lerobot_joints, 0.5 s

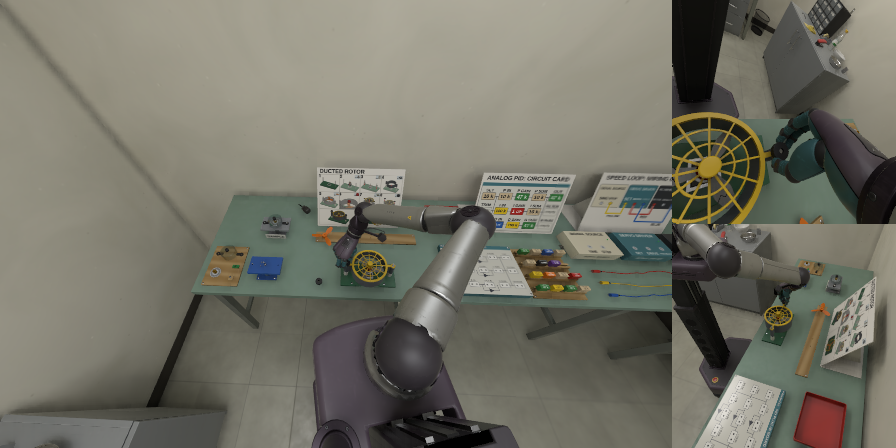R joints 48 87 61 90 134 -66 72, 446 20 116, 1 0 -100, -64 77 -1, 20, tips 16 28 124, 23 64 125, 6 62 124, -9 41 57, -21 41 53. Torso joints 883. Base. Head -10 52. Camera 17 139 942, 61 -11 -79, -17 -99 0
{"j1.pos": 47.6, "j2.pos": 87.4, "j3.pos": 61.0, "j4.pos": 90.2, "j5.pos": 133.5, "j6.pos": -66.0, "j7.pos": 72.3, "grip.pos": 21, "thumb_x.pos": 15.5, "thumb_y.pos": 27.6, "thumb_z.pos": 124.4, "index_x.pos": 23.2, "index_y.pos": 63.8, "index_z.pos": 125.1, "middle_x.pos": 5.7, "middle_y.pos": 62.4, "middle_z.pos": 124.5, "ring_x.pos": -9.4, "ring_y.pos": 40.9, "ring_z.pos": 57.4, "little_x.pos": -21.4, "little_y.pos": 40.7, "little_z.pos": 52.6, "t1.pos": 882.8, "forward.pos": 0.0, "left.pos": 0.0, "turn_left.pos": 0.0, "pan.pos": -9.9, "tilt.pos": 52.0}

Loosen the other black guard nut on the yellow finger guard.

{"j1.pos": 27.6, "j2.pos": 85.2, "j3.pos": 58.1, "j4.pos": 87.0, "j5.pos": 114.2, "j6.pos": -91.7, "j7.pos": 24.4, "grip.pos": 6, "thumb_x.pos": 17.6, "thumb_y.pos": 52.1, "thumb_z.pos": 116.4, "index_x.pos": 21.6, "index_y.pos": 51.8, "index_z.pos": 121.2, "middle_x.pos": 5.4, "middle_y.pos": 52.4, "middle_z.pos": 119.9, "ring_x.pos": -10.1, "ring_y.pos": 43.6, "ring_z.pos": 55.5, "little_x.pos": -21.4, "little_y.pos": 41.7, "little_z.pos": 50.6, "t1.pos": 882.7, "forward.pos": 0.0, "left.pos": 0.1, "turn_left.pos": 0.0, "pan.pos": -9.8, "tilt.pos": 51.8}
